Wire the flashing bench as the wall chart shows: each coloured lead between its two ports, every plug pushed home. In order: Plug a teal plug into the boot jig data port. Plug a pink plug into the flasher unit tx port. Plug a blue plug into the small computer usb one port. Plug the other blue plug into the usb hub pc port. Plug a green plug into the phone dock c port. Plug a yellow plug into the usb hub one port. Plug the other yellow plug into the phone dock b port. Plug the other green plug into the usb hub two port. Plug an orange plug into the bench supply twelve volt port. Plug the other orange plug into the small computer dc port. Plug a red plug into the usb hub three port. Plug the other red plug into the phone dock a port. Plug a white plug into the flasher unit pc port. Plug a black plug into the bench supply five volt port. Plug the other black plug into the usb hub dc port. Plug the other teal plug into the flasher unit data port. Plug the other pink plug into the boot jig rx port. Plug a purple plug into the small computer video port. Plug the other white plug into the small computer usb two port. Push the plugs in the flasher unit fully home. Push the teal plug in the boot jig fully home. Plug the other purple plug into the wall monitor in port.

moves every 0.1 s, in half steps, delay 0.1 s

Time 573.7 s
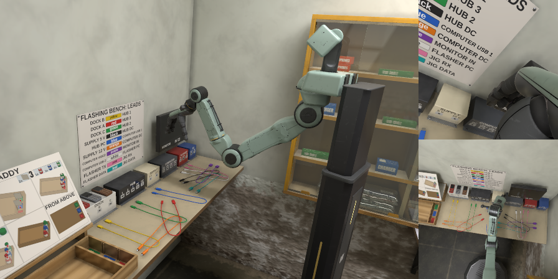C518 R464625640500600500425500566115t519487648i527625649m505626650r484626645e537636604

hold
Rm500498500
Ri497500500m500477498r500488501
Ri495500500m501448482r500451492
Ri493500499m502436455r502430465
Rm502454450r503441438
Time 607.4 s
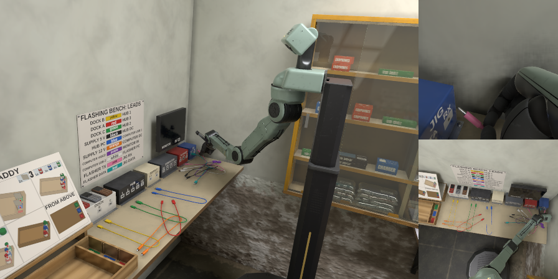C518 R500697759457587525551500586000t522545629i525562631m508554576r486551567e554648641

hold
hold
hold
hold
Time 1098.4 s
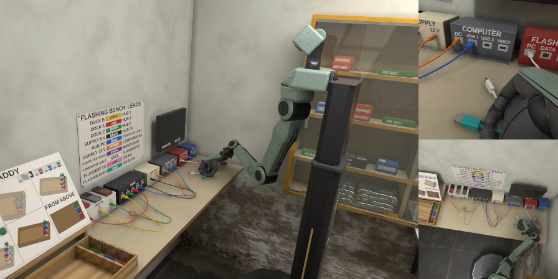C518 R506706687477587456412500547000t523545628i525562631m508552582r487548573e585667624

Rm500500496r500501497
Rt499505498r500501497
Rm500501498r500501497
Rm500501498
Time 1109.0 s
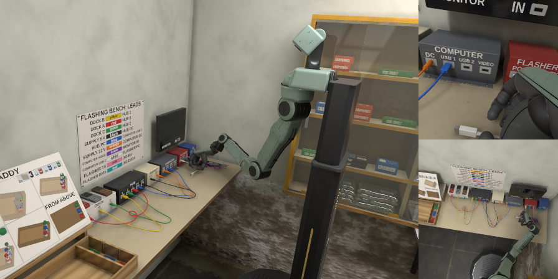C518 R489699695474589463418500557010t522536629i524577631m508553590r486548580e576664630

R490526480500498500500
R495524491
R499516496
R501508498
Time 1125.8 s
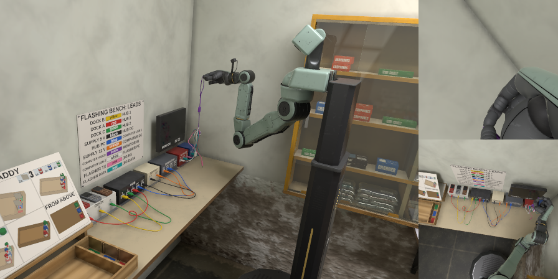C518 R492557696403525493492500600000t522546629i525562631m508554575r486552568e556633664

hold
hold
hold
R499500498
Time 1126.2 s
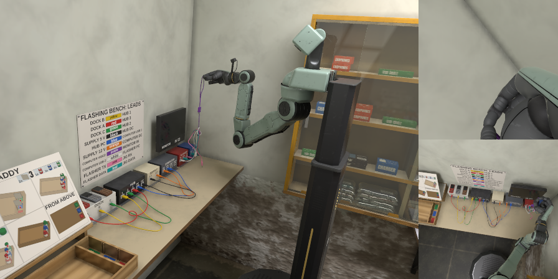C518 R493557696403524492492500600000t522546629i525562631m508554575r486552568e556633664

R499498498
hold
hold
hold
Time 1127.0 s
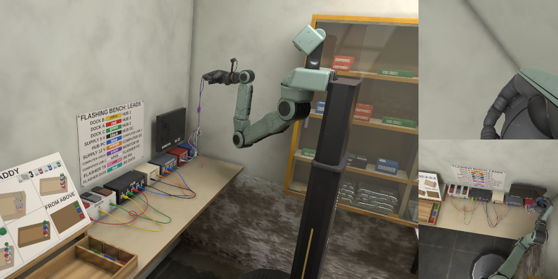C518 R492557696403524492492500600000t522546629i525562631m508554575r486552568e555633664

R503462497500500513500
R503460497
R505460496501500504500
R505462496
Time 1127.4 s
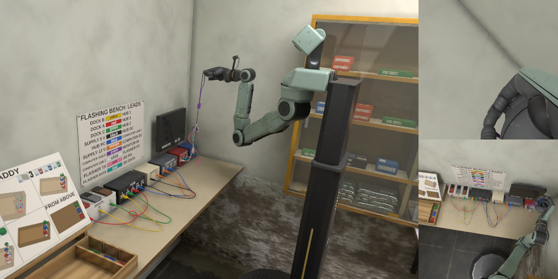C518 R493549696402517492492500600000t522546629i525562631m508554575r486552568e555630666

R503474497
R501488498500500500500
hold
R500502500t501505498i501495497
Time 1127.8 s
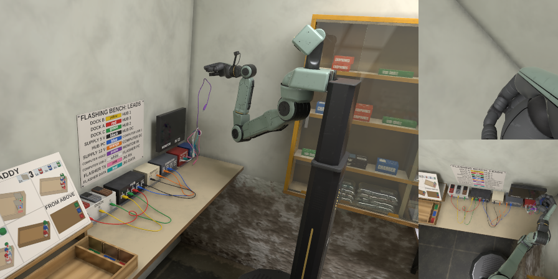C518 R493544696401515492492500600000t522547628i525561631m508554575r486552568e553625668

hold
Ri501496497
R500502500
R502502501
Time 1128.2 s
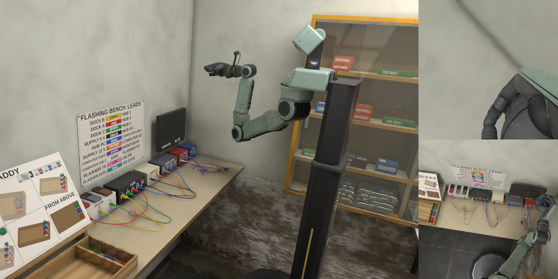C518 R493544696402516492492500600000t522547628i525562631m508554575r486552568e553626668

Rt501503499i501497498r500500499
Rt500501499i500499499m500499502r501499501
Rm500499504r501498503
Rt501501499i500499499m500499505r500498504
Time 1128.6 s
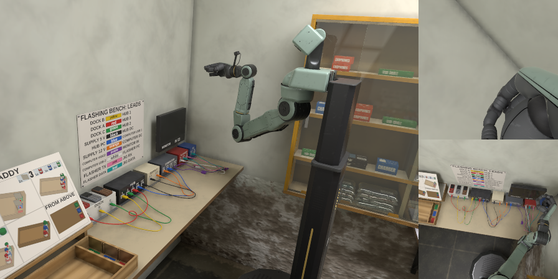C518 R493544696402516492492500600000t522548628i526562631m508554576r486552567e554626668

Rr500499503
Rm500500503r500500502
hold
Rr500500501
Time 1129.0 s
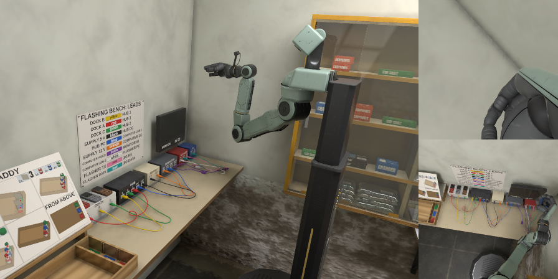C518 R493544696402516492492500600000t522547628i525563630m508553581r486550572e554626668

hold
hold
hold
hold
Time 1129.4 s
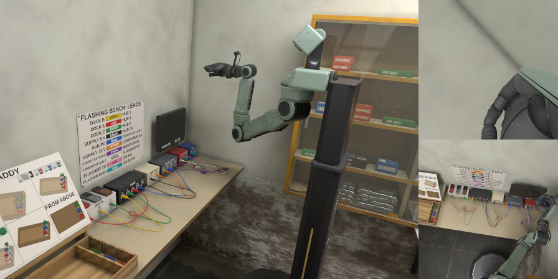C518 R493544696402516492492500600000t522547628i525562630m508553582r486550572e554626668

hold
hold
hold
hold
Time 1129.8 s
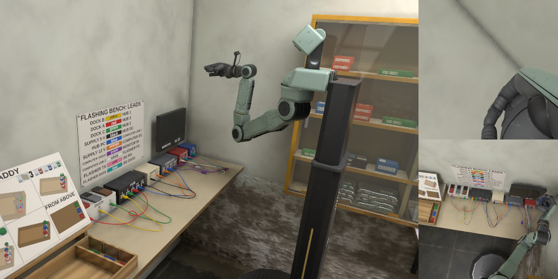C518 R493544696402516492492500600000t522547628i525562630m508553582r486550572e554626668

hold
hold
Rt500501499
R500510500499500498500i500499499r500500501
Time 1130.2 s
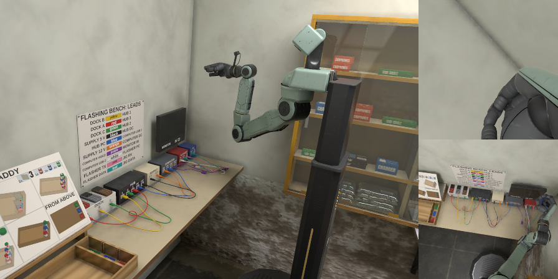C518 R493544696402516492492500600000t522547628i525562630m508553582r486550572e554626668

R506550505501500489500t500497500i500503500m500500502r500499502
R509590510501500481500t500493501i499510501m500498505r500499505
R512606511499500477500t500490501i498513500m500499506r500499506
R514608511501500477500m500500506
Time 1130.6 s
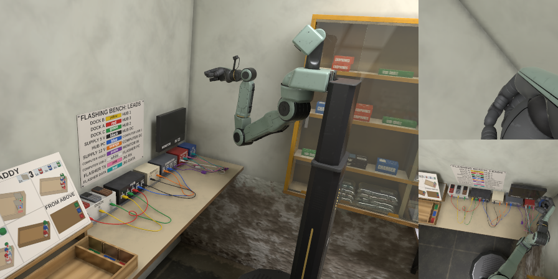C518 R494555697403523492492500600000t522544628i525566631m508552584r487549575e557632665

R513608509501500477500
R511608509501500477500
R511606509501502477500
R511606509501506477500
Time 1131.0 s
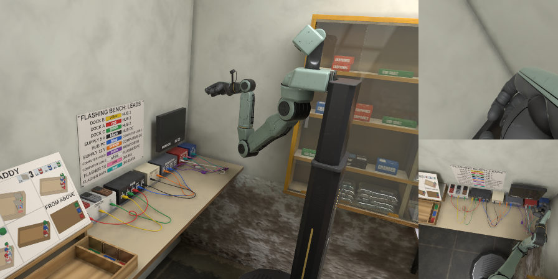C518 R497580699408540493492500600009t522537629i523576630m508552590r487549579e564645656

R511608509499512477500t500501500
R512608507499516475500
R515606502498520473500
R520606496498522471500
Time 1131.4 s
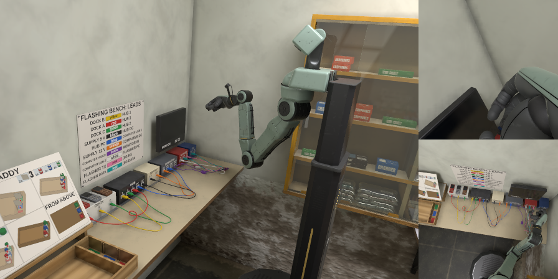C518 R500604702416555500500500600008t522537629i523576630m508552590r487549579e569656643

R526604490497524468500
R531602485494524466500
R533600478493526471500
R536598473495530476500
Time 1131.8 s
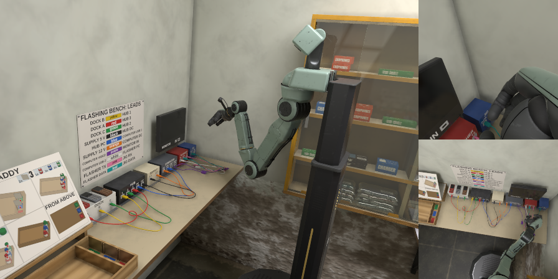C518 R507628700432573511517501599008t522538629i523576630m508552590r487549579e571663629

R541596469495534485500
R540596467497538490500
R540598467498544494500
R540596467496546495500
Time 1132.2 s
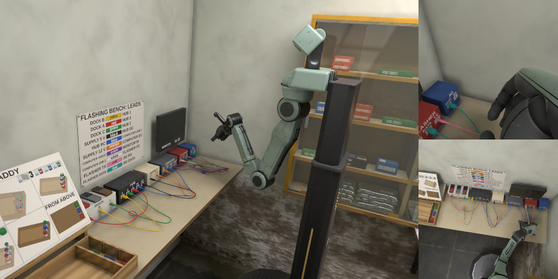C518 R516650695446581524541500591008t522538629i523576630m508552590r487549579e580670612

R540596467494544493500
R541596469493540492500
R541596469493534492500
R538588472494526495500
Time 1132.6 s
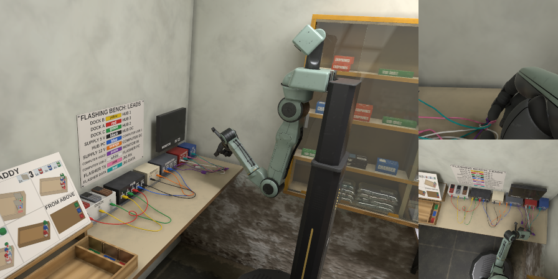C518 R526671689460584537569500573008t522538629i523576630m508552590r487549579e590672601

R522552483497516497500
hold
hold
hold
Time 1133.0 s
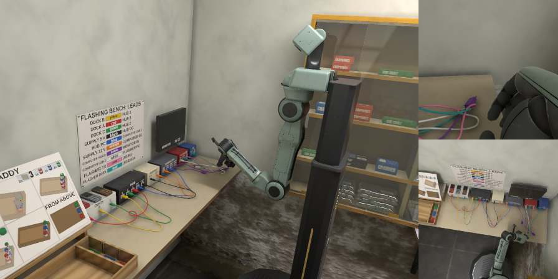C518 R532683685468585541578499563008t522538629i523576630m508552590r487549579e595672597

hold
hold
hold
R499498498
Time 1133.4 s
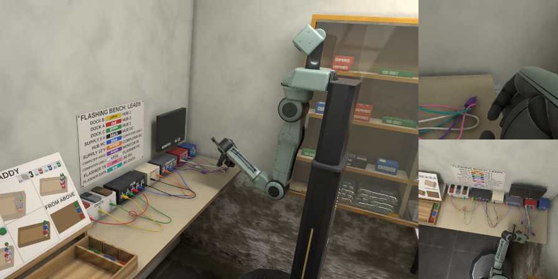C518 R532683685468586540578500563008t522538629i523576630m508552590r487549579e594672597

hold
hold
R495500506498500501500t501499500i500501500
R470508532493502496500t500502500i500498500
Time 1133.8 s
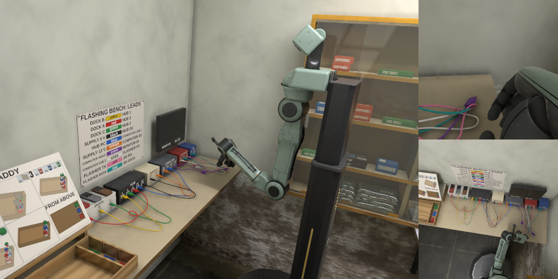C518 R532683685468586540578500563008t522538629i523576630m508552590r487549579e594672597

R441516559487504491500t500501499i500499499m500500499
R427524572486506489500t500501500i500499500m499500500
R429530571486508489500t500499500
R439538562486506489500t500501500i500498500m500500499r500500499
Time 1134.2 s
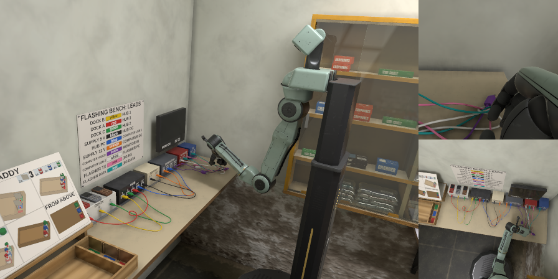C518 R519688697475591533580500560006t522539628i524575630m508552589r487549579e579670608

R452554550484506490500t500499500i500501500m501500500r500500501
R462568541485506492500i500501500m501500500
R476558526t500502499i500499499m500500499r500500499
R492538509498500499500t500502500i500498500m499500500r500499500
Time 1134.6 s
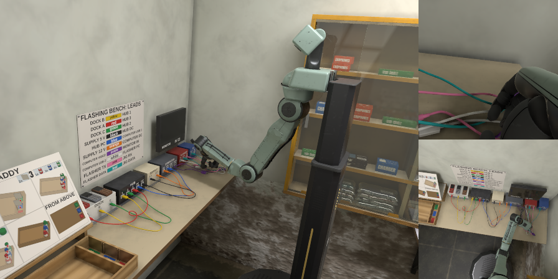C518 R509700707483596524583500556007t522538628i524576630m509552589r487549580e564663620

R499518498t500501500i500499500r500500499
Rt500503499i500497499m500500498r500500498
Rt500499501i500500501m500500501r500500501
R500502500t500499500i500500501m500500501r500500501
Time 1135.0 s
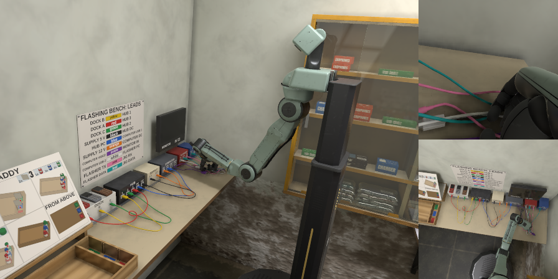C518 R509704707484596524583500556003t522541628i524573630m508552588r487549578e563663621

Rt500501500i500498500m500501500r500500499
Rt500500501i500499500m500500501r500500501
Rt500501500i500499500r500500501
Rm500500501
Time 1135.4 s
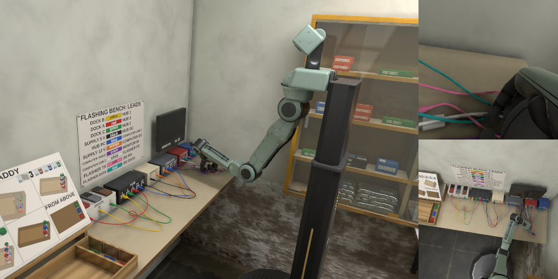C518 R509704707483596524582500557003t522540629i524573630m508552589r487548579e563663621

hold
R500504500
R500508500i500499500
R500508500
Rt500499501
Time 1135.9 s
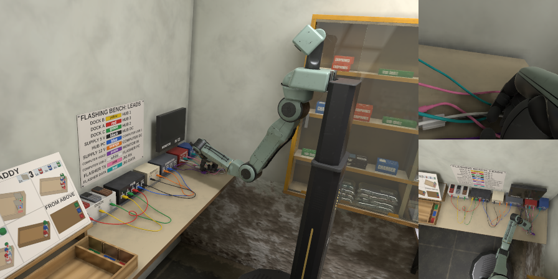C518 R509704707483596524582500557003t522541628i524573631m508552589r487548580e563663621

hold
hold
Rt500501501i500497500
Rt500504501i501495500
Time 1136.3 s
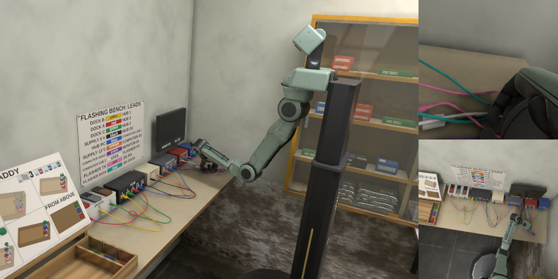C518 R509704707483596524582500557002t522541628i524572630m508552589r487548580e563663621

hold
Rt499504500i500495500
Rt499504500i500495500
Ri500495500
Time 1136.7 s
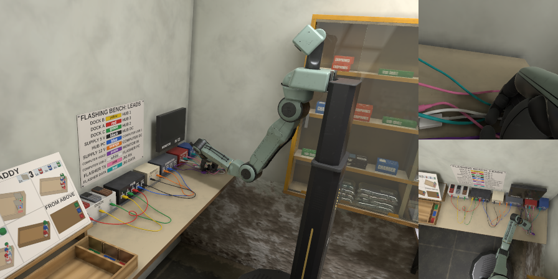C518 R509704707483596524583501556000t523545629i525567631m508552589r487548580e563663621

Rt500504500i501495499
Rt500504500i501495499
Rt499504500i501495499
Rt499505500i500499500
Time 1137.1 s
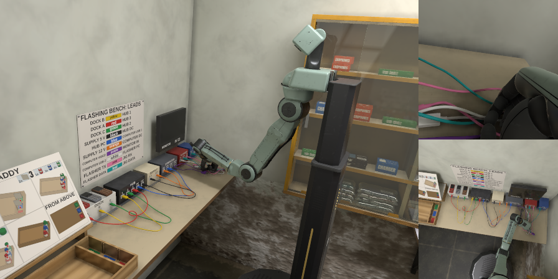C518 R509704707483596524583501556000t523547629i525563631m508552589r487548580e563663621

Rt499502499i500498499
Rt500504497i501496497m500500499r500500498
Rt500506496i501493496m500500496r500500496
hold
